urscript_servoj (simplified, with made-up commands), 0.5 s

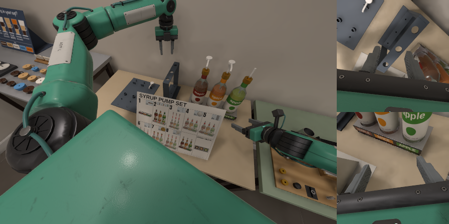R joints 92 47 -120 119 -154 24 -117, 567 -84 171, 49 61 -63, 78 -63 0, 90. L joints 101 55 -96 78 95 -93 64, 664 441 326, 0 -1 -100, 66 -75 1, 48. Torso joints 626. Base. Head 35 54. Camera 115 43 687, 47 33 -82, 57 -82 0
right: servoj([1.6030, 0.8125, -2.0872, 2.0776, -2.6794, 0.4259, -2.0400])
right: rq_move(47)
left: servoj([1.7556, 0.9636, -1.6724, 1.3684, 1.6658, -1.6308, 1.1248])
left: rq_move(143)
set_torso([0.626])
set_base([0.000, 0.000, 0.0000])
set_head([0.6124, 0.9497])

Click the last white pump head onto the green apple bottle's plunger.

right: servoj([1.6049, 0.8121, -2.0880, 2.0775, -2.6775, 0.4256, -2.0402])
left: servoj([1.6285, 1.0665, -1.7098, 1.2601, 1.6300, -1.4858, 0.9022])
set_base([0.000, 0.000, 0.0002])
